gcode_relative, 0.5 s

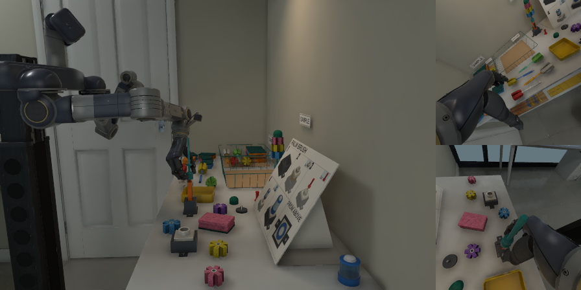R 493 -48 907, 42 -7 -90, -59 -78 -21, 34, tips 15 22 124, 24 71 125, 6 72 125, -10 40 66, -21 40 59. L 292 407 1070, 0 0 -100, -100 0 0, 96, tips 15 12 123, 21 -106 124, 4 -106 125, -13 -107 122, -28 -104 102. Base. Camera 572 -1153 1204, 3 98 -17, 100 -3 -2

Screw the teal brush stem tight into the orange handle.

T1 G91 G1 X0.2 Y-0.3 Z-0.6 A-0.1 B0.2 C-4.4 S6.0
T1 M100 (thumb) 2.2 17.7 -6.0
T1 M100 (index) -0.9 -7.4 -2.3
T1 M100 (middle) -0.5 -7.0 -3.2
T1 M100 (ring) 0.1 -0.2 -1.9
T1 M100 (little) -0.3 0.0 -2.0
T2 G91 G1 X-0.1 Y0.1 Z0.0
